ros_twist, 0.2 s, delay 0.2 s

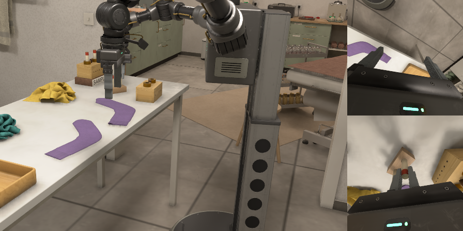R 570 -451 83, 0 21 -98, -100 -1 0, 17. L 408 467 284, 0 0 -100, 0 100 0, 110. Base. Camera 174 1539 601, 5 -94 -34, -100 -7 5

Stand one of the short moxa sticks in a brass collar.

right_twist: {linear: {x: -0.003, y: 0.004, z: 0.112}, angular: {x: 0.00, y: 0.00, z: 0.00}}
right_gripper: {position: 0.011}
left_twist: {linear: {x: 0.000, y: 0.000, z: 0.000}, angular: {x: 0.00, y: 0.00, z: 0.00}}
left_gripper: {position: 0.110}
cmd_vel: {linear: {x: 0.000, y: 0.000}, angular: {z: 0.00}}
